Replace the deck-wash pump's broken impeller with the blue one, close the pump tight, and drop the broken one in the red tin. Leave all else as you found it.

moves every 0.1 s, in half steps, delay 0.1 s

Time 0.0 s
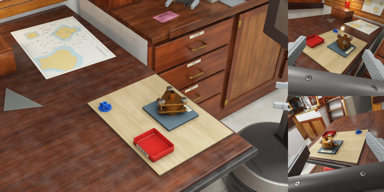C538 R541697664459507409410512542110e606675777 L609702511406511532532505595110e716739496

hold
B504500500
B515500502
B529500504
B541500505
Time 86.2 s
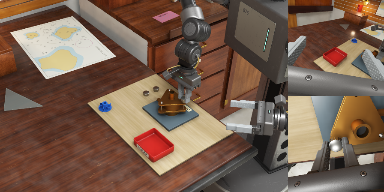C538 R541743555500600500428500569024e536640610 L567702486404511527528505596110e675739476

R501498501500382500500
R501498501500384500500e499498501
R501498501500384500500e496502502
R501498501500380500500e499500501
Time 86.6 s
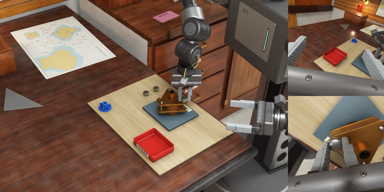C538 R541743555500600500401500489024e536640610 L567702486404511527528505596110e675739476

R501498501500380500500e499500501
R501498501500382500500e497500503
R501498501499382499500e497500503
R501498501499382499500
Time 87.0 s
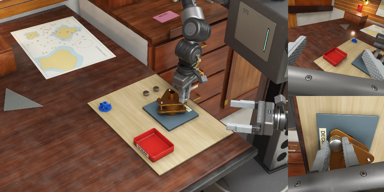C538 R541743555500600500446500416024e535640610 L567702486404511527528505596110e675739476

R501498501500382500500e503496500
R501498501499398501511
R501498501500480500500
R501498501500568500500
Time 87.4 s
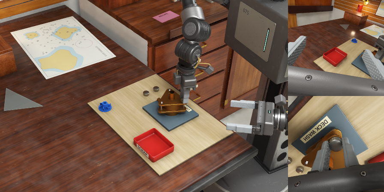C538 R541743555500600500527500404024e536639610 L567702486404511527528505596110e675739476

R500500500500612500500
R497502500500620500500
R499500501499622499500
R500500500500620500500
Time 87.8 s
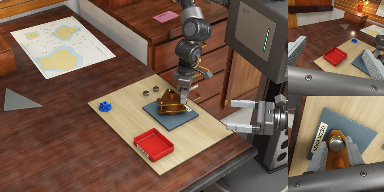C538 R541743556500600500461500408035e532643611 L567702486404511527528505596110e675739476

R500500500500618500500
R500500500500620500500
R500500500501620499500
R499500501500622500500e489522501
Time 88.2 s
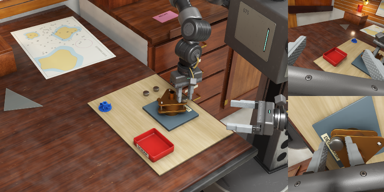C538 R541743556500600500404500473035e528650612 L567702486404511527528505596110e675739476

R499500501500620500500
R501500501500618500500e494512500
R500500500500620500500e499506499
R500500500501620499500e504494498
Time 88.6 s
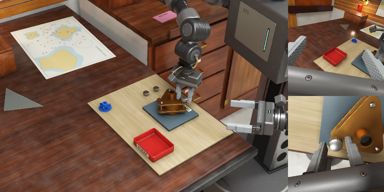C538 R541743556500600500419500559035e525654612 L567702486404511527528505596110e675739476

R500500500501620499500
R500500500500620500500e503494500
R500500500500618500500
R501498501500620500500e501498499
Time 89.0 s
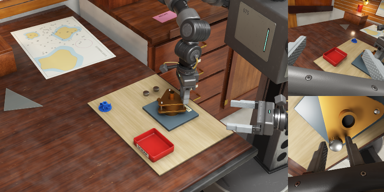C538 R541743555500600500495500600035e526654612 L567702486404511527528505596110e675739476

R501500501501620499500e500502500
R500500500501620499500e503496500
R499500501500620500500
R499498501500618500500e500498500
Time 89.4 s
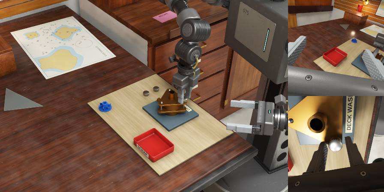C538 R541743555500600500575500566035e526654612 L567702486404511527528505596110e675739476

R501500501501618499500e501498499
R501500501500602500480e504492498
R500500500500522500500
R500500500500430500500e514472499
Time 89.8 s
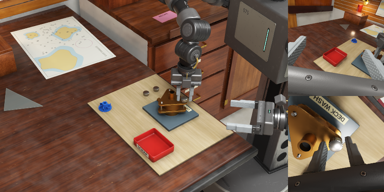C538 R541743556500600500599500487031e526653612 L567702486404511527528505596110e675739476

R500498500500386500500
R500498500500378500500
R500498500500380500500
R501498501499380501500e521468498
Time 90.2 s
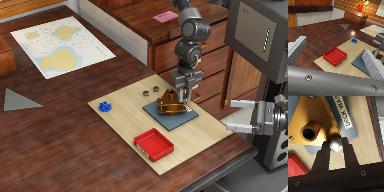C538 R541743556500600500585500552024e529648612 L567702486404511527528505596110e675739476

R501496501499380501500
R501496501500380500500
R501496501500380500500e524472495
R501496501499380501500e517478496
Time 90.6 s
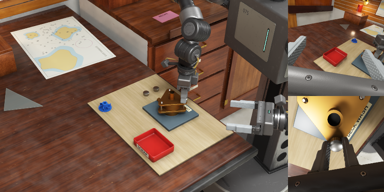C538 R541743555500600500513500599024e533642611 L567702486404511527528505596110e675739476

R501494501499380501500
R501494501500378500500e503494503
R501494501500380500500e496502504
R501494501500382500500e497500503
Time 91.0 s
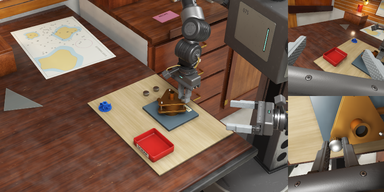C538 R541743555500600500430500571024e536639610 L567702486404511527528505596110e675739476

R501494501500382500500e500496503
R501494501500380500500
R501494501500378500500e500496503
R501494501499380499500e492504506
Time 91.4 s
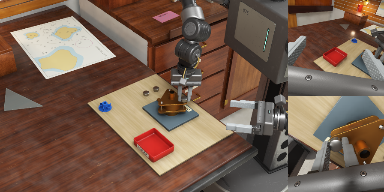C538 R541743555500600500400500490024e536639610 L567702486404511527528505596110e675739476

R499500501499380499500e497500503
R499500501500380500500e500500500
R500500500499380501500e497502500
R500500500499380501500e500500500
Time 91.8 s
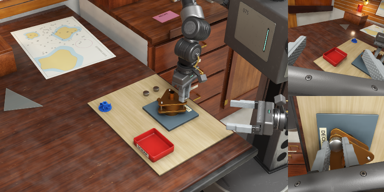C538 R541742556500600500445500416024e536639610 L567702486404511527528505596110e675739476

R499500501500380500500
R500498500500386500500
R501498501500428500500
R501500501500474500500
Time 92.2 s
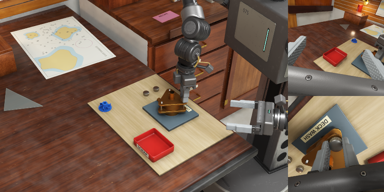C538 R541742556500600500529500404024e538637610 L567702486404511527528505596110e675739476

hold
hold
R500480500500522500500
R499460501500546500500
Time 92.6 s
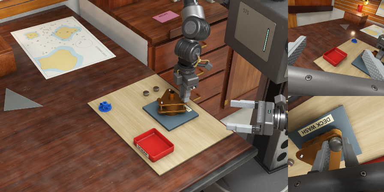C538 R541742556500600500540500408024e538637610 L567702486404511527528505596110e675739476

R486448509500572500500
R470450518500590500500
R445468531500598500500
R423490543501600499500
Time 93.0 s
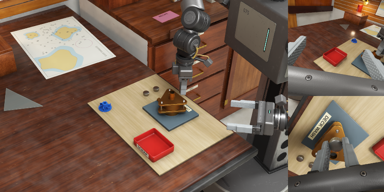C538 R538733557500600499491499400024e536633615 L567702486404510527528505596110e675739476

R412500550501602499500
R410500548500602500500
R413500548501602501500
R415500549501602501500
